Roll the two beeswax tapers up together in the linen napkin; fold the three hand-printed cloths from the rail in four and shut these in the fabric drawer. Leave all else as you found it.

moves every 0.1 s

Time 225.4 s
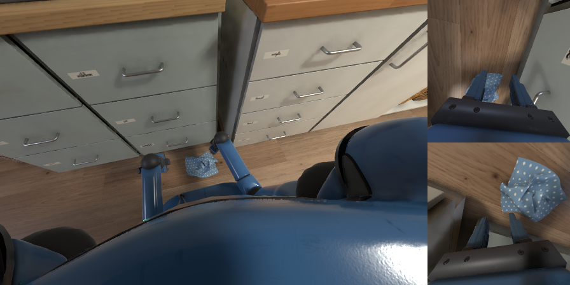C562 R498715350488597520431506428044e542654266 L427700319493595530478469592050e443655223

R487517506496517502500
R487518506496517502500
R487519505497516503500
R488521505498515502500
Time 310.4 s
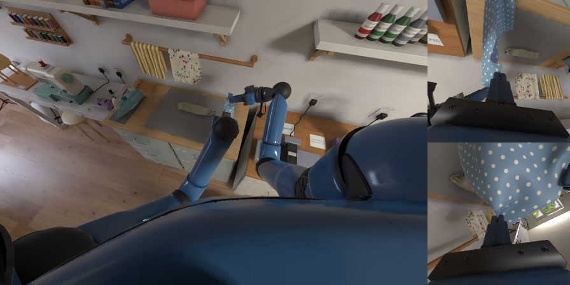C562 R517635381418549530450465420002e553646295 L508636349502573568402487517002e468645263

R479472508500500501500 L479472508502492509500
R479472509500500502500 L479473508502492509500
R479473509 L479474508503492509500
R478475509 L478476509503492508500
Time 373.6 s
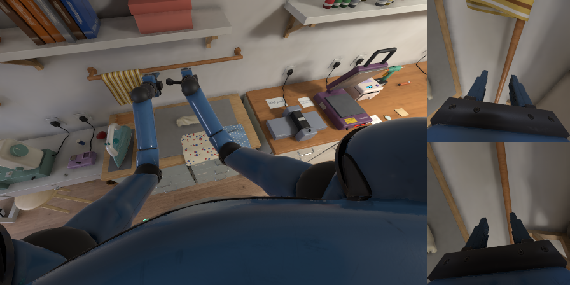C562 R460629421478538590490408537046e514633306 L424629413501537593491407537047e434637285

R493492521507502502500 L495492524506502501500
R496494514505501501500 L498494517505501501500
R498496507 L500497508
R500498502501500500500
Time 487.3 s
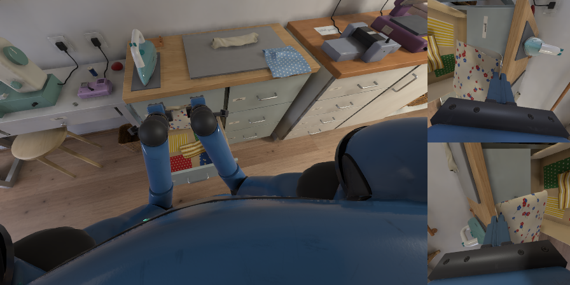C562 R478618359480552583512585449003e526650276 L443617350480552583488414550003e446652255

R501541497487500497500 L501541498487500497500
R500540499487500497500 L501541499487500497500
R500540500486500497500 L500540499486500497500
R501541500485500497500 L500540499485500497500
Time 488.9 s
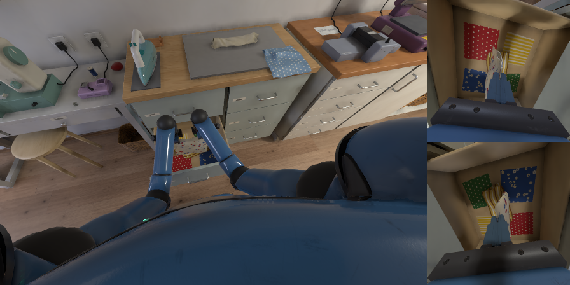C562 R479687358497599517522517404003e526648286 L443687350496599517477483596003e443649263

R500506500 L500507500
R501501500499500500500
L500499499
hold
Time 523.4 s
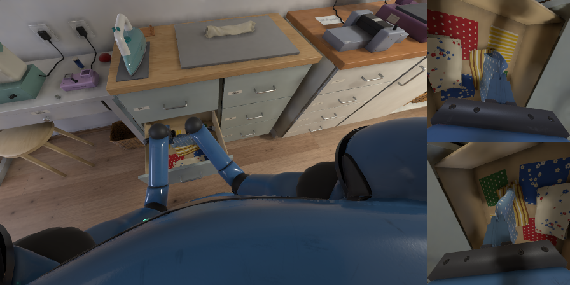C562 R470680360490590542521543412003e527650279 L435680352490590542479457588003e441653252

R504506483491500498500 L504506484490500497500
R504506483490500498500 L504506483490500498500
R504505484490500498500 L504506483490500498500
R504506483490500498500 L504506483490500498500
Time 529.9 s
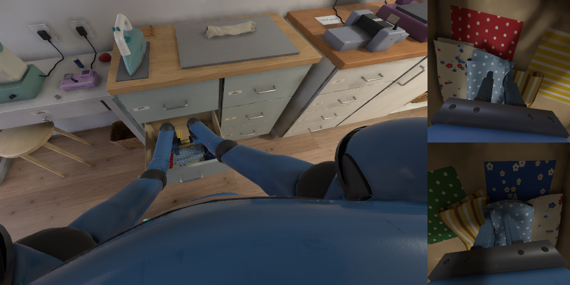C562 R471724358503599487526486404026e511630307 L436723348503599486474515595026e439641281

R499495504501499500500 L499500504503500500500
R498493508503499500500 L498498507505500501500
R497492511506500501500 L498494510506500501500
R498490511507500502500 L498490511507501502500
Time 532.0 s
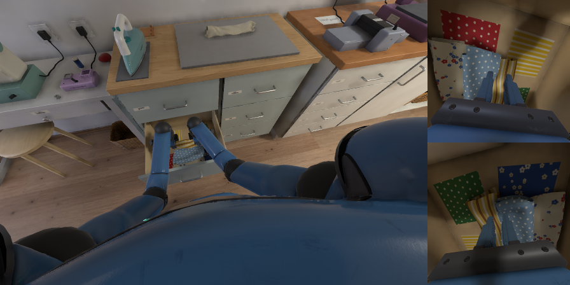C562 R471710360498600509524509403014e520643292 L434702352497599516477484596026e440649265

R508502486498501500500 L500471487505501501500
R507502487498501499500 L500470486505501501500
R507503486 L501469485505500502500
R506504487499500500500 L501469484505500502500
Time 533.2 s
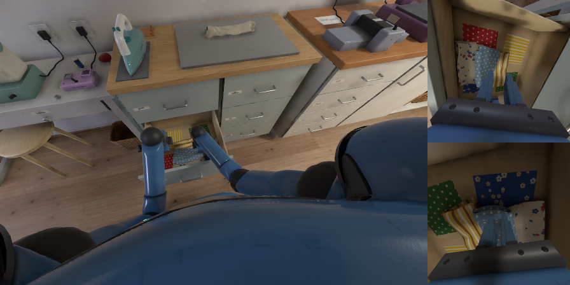C562 R477717348499600504523504403014e526648283 L436672336493594534479465591026e441654245

hold
hold
hold
R499502500
R499504501499500500500
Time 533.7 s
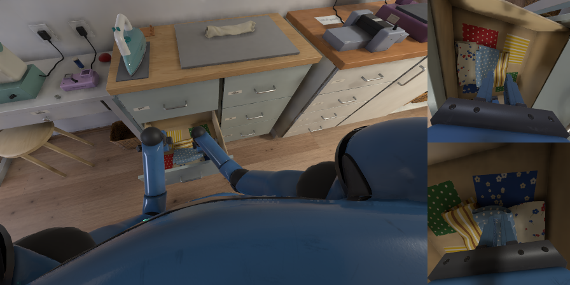C562 R477717348499600504523504403014e526648283 L436672336493594534479466591026e441654245

R500505501
R500505500
R500505500
R500505500
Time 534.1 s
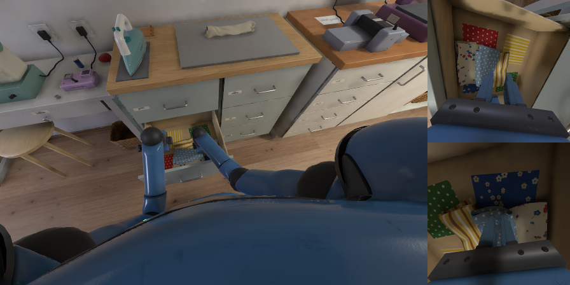C562 R477720349499600503523503403014e525648284 L436672336493594534479466591026e441654245

R500505500
R500505500
R500506500
R500505500
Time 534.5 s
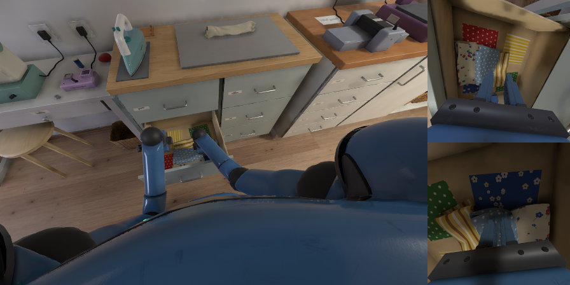C562 R477722349499600503523503403014e525648285 L436672336493594534479466591026e441654245

R500505500
R500505500
R500505500
R500505500
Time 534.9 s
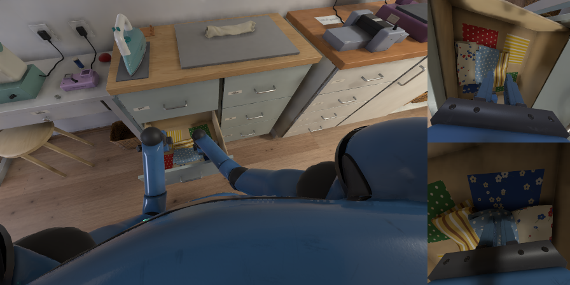C562 R477724349499600503523503403014e525648285 L436672336493594534479466591026e441654245

R500506500
R500505500
R500505500
R500506499
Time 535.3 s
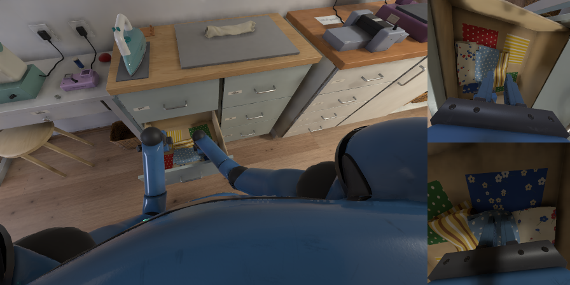C562 R477727349499600503523503403014e524647286 L436672336493594534479466591026e441654245

R500505499
hold
hold
hold
hold
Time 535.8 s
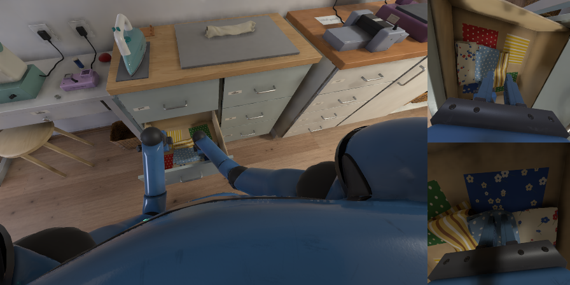C562 R477728349499600503523503403013e524647286 L436672336493594534479466591026e441654245

R500494500
R500487500
R500479500500501500500
R500474501
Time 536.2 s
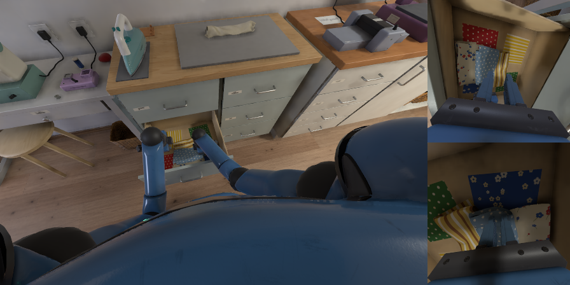C562 R477721348499600503522503403014e525648284 L436672336493594534479466591026e441654245

R500472502502500500500
R501472502503500500500
R501473503503500501500
R501474504503500501500
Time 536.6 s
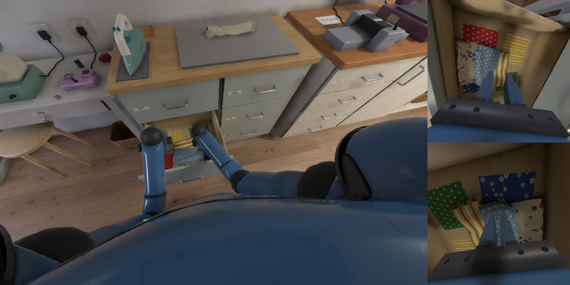C562 R477709350498600508522508403014e527649282 L436672336493594534479466591026e441654245

R501480503503500500500
R501488502
R500495501
R500498501
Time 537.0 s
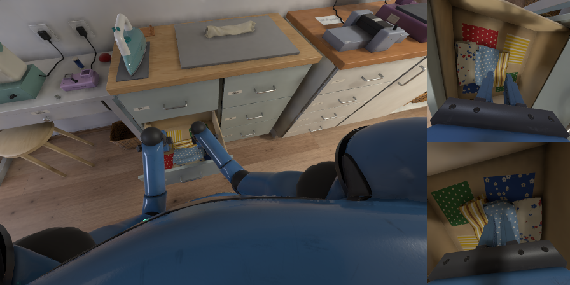C562 R477704351498600510522510403014e527649282 L436672336493594534479466591026e441654245

hold
hold
R500490500501500501540 L502495495501500501474
R500479500502500501540 L504490489503500501500
R501471500503500501540 L506487483504500501500
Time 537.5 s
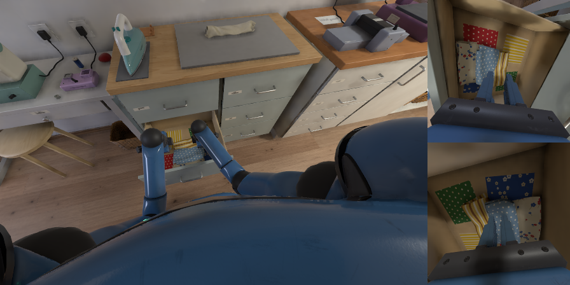C562 R477699350497599511522512403014e528649281 L437669334492593536479463591026e442654243

R501465499503500501540 L508487478505500502500
R502461499504499501540 L510489474506500502500
R502458499505499501540 L512492471507499502500
R504458498506500501536 L515496466508500502500
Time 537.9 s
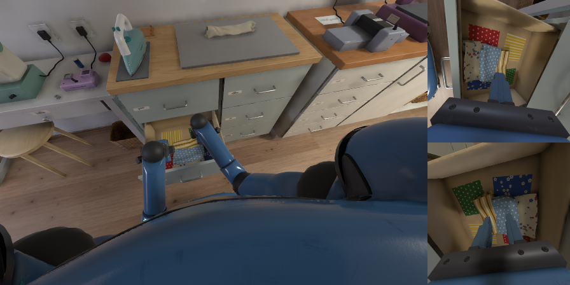C562 R478682350495598518523518404038e528650280 L441665322489589544480454587000e441655229

R506458498508500502500 L517499462509500502500
R509460496510500502500 L518500461509500502500
R512461495510500502500 L518501463509500502500
R516463495512500502500 L516507469508500501500
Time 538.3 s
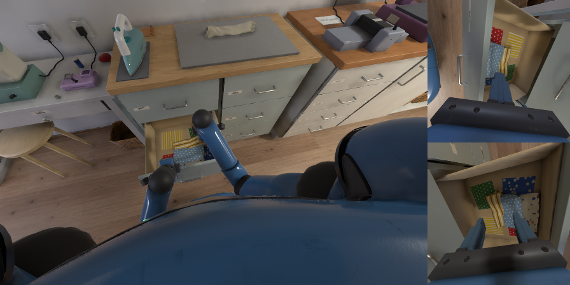C562 R481666349492595530522531407059e530651278 L448664307486583555481444580000e431650205

R521464494514500503500 L514514476507500501500
R526467492515500503500 L511522483506500501500
R529471492516501503500 L508529490504501501500
R529477493515501503500 L505532496502501501500
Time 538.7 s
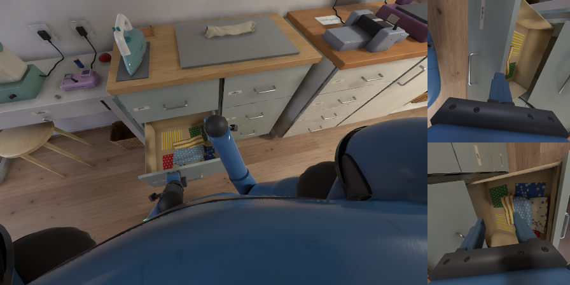C562 R493649345487584553519554418059e537654269 L454674298485576564483435574000e416644197

R528483494512500503500 L504531501502500500500
R522489496509500502500 L502525503
R515493497507500501500 L501518503
R508497498504500501500 L500509501
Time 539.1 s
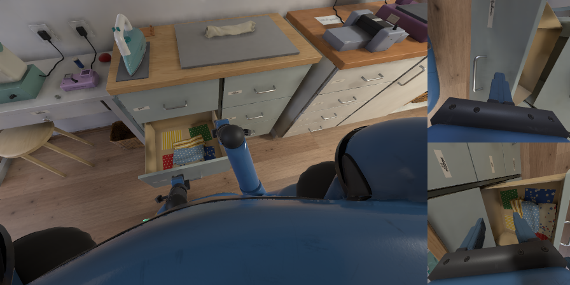C562 R502643343485576564517565426059e545655259 L455684298484574565483433572000e414644198

L500502500
L500500500
hold
hold
R500499500
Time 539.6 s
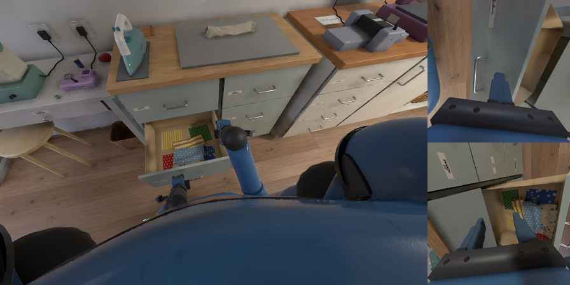C562 R504643343484574565517567428059e546655257 L455686298485575565483433573000e415644197

L500500501
L500500504501500500500
L499500506
L498500506
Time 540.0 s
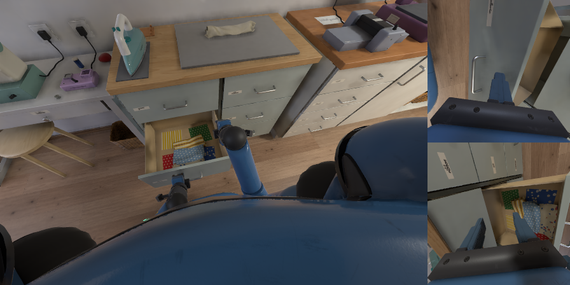C562 R504643343484574565517567428059e546655258 L455686300485574565483433572000e416644197

R500500500 L498499506
L499499506501500501500
L499500507
L499500507501500500500
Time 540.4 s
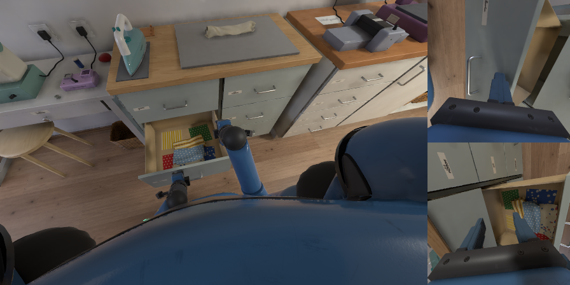C562 R504643343484574565517567428059e546655258 L454686303484573566483432571000e419645198

L498500508
L497500511501500500500
L497500513502500500500
L496500515
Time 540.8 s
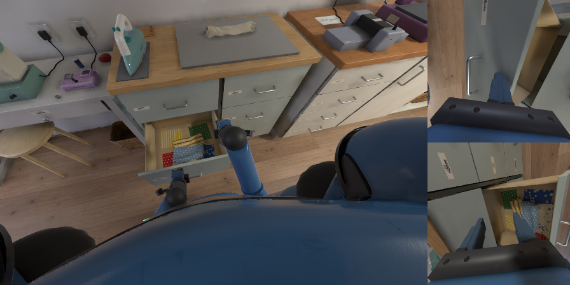C562 R504643343484574565517567428059e546655258 L453686307484573567484431571000e421646199

L496500517503500500500
L496500519503500501500
L495500520503500501500
L495501523504500501500
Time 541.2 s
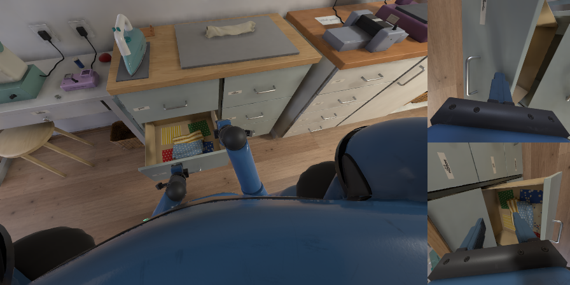C562 R504643343484574565517567428059e546655258 L451686315484570570484428568000e427648201

L494501525505500501500
L494502527505500501500
L494502528504500501500
L494503529504500501500
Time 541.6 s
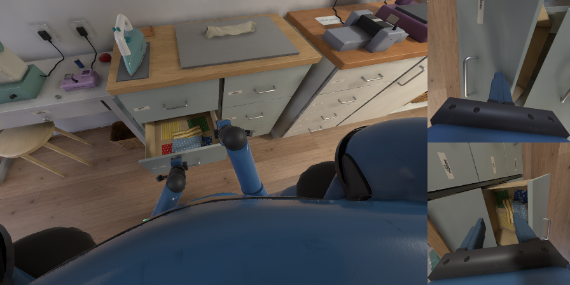C562 R504643343484574565517567428059e546655258 L449686326482565574485424563000e432651206

L494504530504500501500
L494504531504500501500
L494504531504500501500
L494504531504500501500
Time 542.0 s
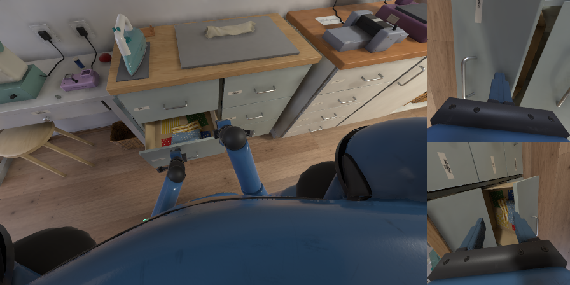C561 R504643343484574565517567428059e546655258 L446687338481559578487419557000e437653214

L495504531503500500500
L495504531502500500500
L495504531502501501500
L495504531502501501500
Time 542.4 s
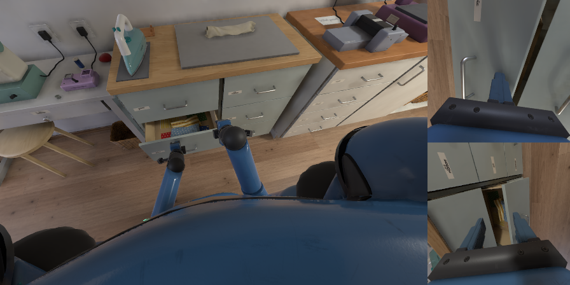C561 R504643343484574565517567428059e546655258 L444687349481556581488417554000e440655224

L495504530502500500500
L495504529502500500500
L496504528
L496504528501500500500
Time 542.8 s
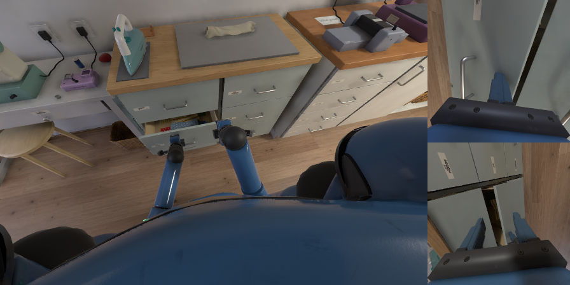C561 R504643343484574565517567428059e546655258 L441688361480553582488415552000e442655234

L497504527502500500500
L497503524
L497503522
L498503521501501501500
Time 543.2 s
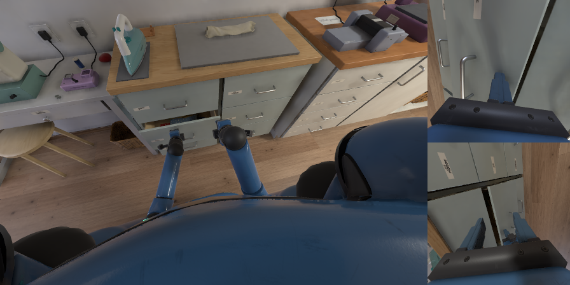C562 R504643343484574565517567428059e546655258 L439688371480551584488414550000e443654243

L499503519
L499503517
L499503515
L500503513
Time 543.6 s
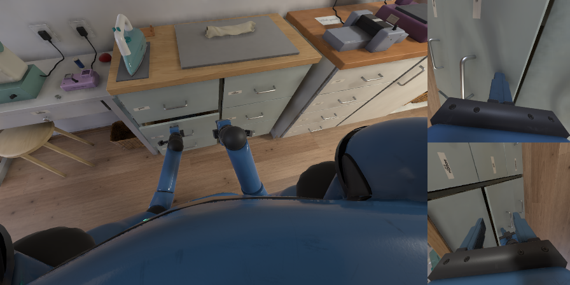C562 R504643343484574565517567428059e546655258 L438688378480550584489413549000e443653249

L500503511500500500500
L500503509
L501503507
hold
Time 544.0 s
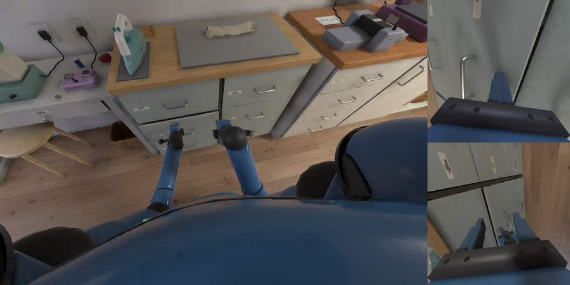C562 R504643343484574565517567428059e546655258 L437689380479549584489413548000e443653251

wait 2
L501502504
L501502506
L501502508
L500502508
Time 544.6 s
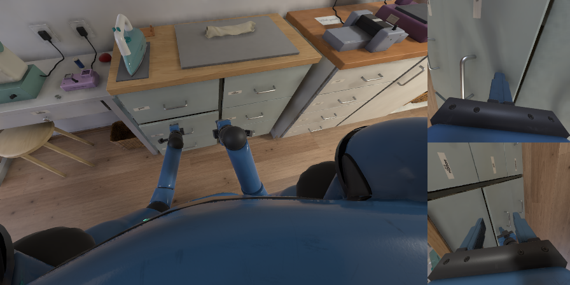C561 R504643343484574565517567428059e546655258 L437689381479550584489413548000e443653253

L500502508
L501502508
L501502507
L501502507
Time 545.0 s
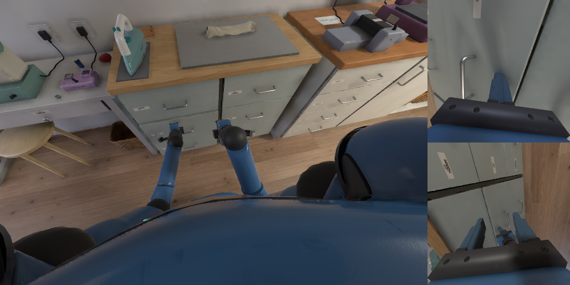C562 R504643343484574565517567428059e546655258 L437689383479550584489413548000e443652254

L500502508
L500502508
L501502508
L501502507
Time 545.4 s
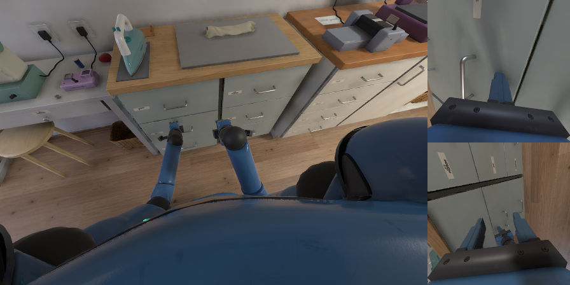C562 R504643343484574565517567428059e546655258 L436689385479550584489413548000e443652257

L501502507
L500502508
L500502508
L500502510
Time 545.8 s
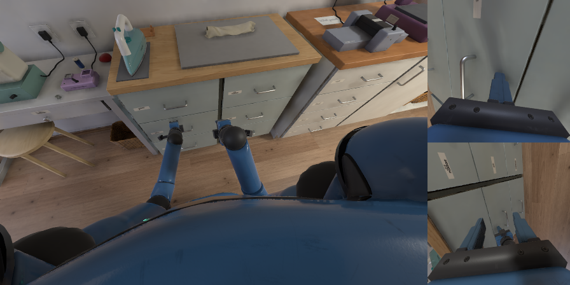C561 R504643343484574565517567428059e546655258 L436689387479550584489413549000e443651258

L500502501
L501502501
hold
hold
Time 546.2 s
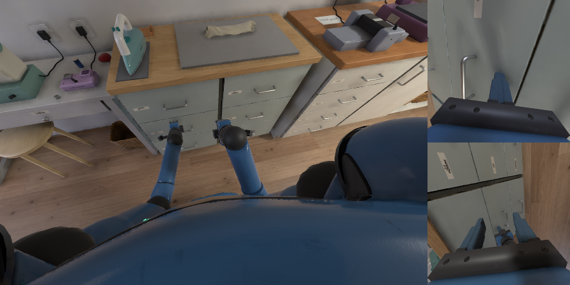C562 R504643343484574565517567428059e546655258 L436689385479550584489413549000e443651257

hold
hold
L503499493500501499540
L505497482499501499540
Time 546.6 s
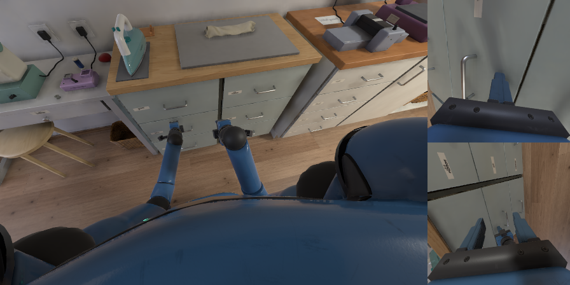C562 R504643343484574565517567428059e546655257 L437689384480550584489413549000e443652255

L505494472498500500540
L505490466498500499540
L505488463497500499538
L504486462496500499500
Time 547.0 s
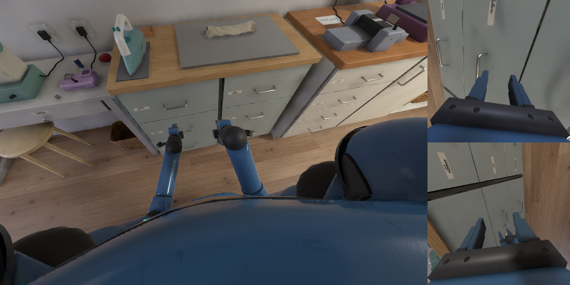C562 R504643343484574565517567428059e546655258 L439685370481553582488416552051e443654242

L504482461495500499500
L503478462495500499500
L502475464494500499500
L501474465494500498500
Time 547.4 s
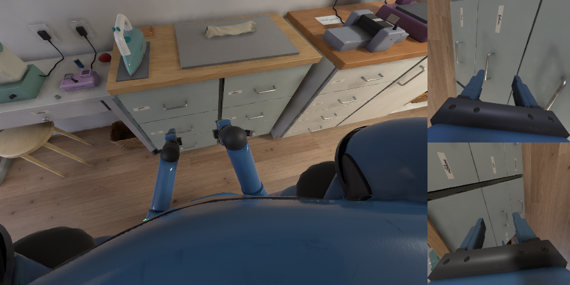C562 R504643343484574565517567428059e546655258 L440677355482559579487419558060e441655230

L500473466495500498500
L499471468495500499500
L499470470494500499500
L499469472494500499500
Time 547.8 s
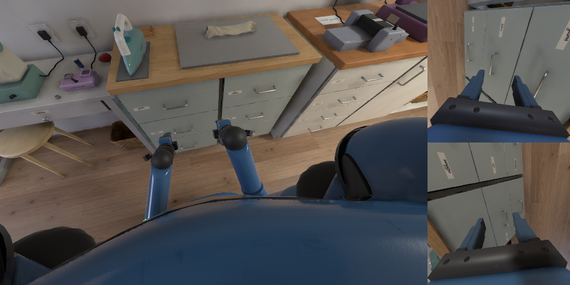C562 R504643343484574565517567428059e546655258 L440663339484567573485426565060e440654223

L498470475495500499500
L497473479496500499500
L497479485
L498486491498499500500
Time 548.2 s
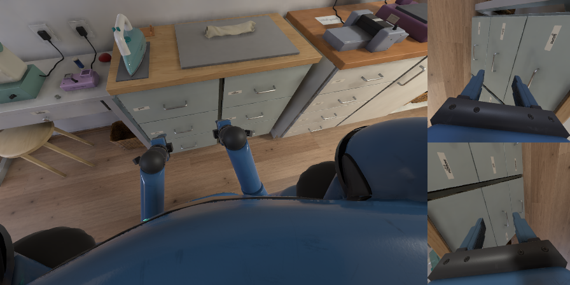C562 R504643343484574565517567428059e546655258 L439651329485571569484429569060e441655223

L499493496
hold
hold
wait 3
L499500499
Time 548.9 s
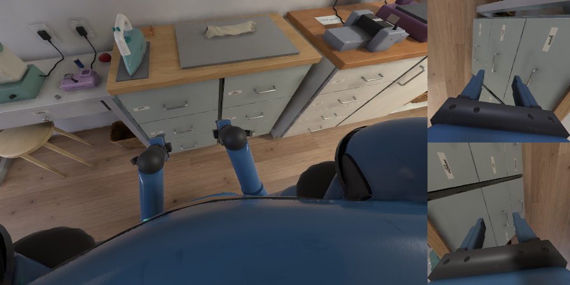C562 R504643343484574565517567428059e546655258 L439649328484572568484430570060e441655224

hold
L500499500
hold
hold
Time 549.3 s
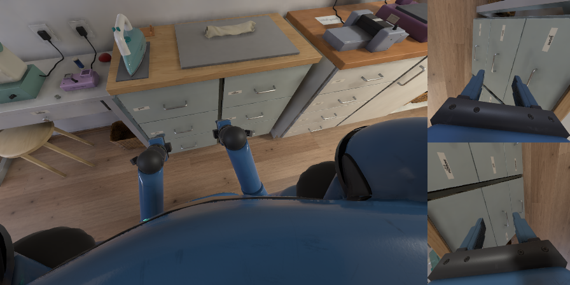C562 R504643343484574565517567428059e546655258 L439649328484572568484430570060e441655224

hold
hold
hold
hold
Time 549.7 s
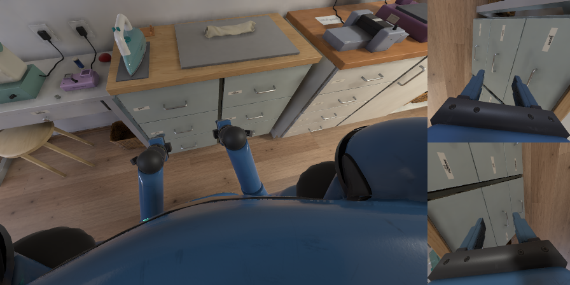C562 R504643343484574565517567428059e546655258 L439649328484572568484430570060e441655224

hold
hold
hold
hold
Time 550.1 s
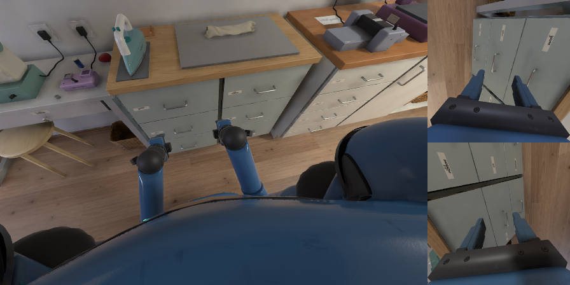C562 R504643343484574565517567428059e546655258 L439649328484572568484430570060e441655224

done
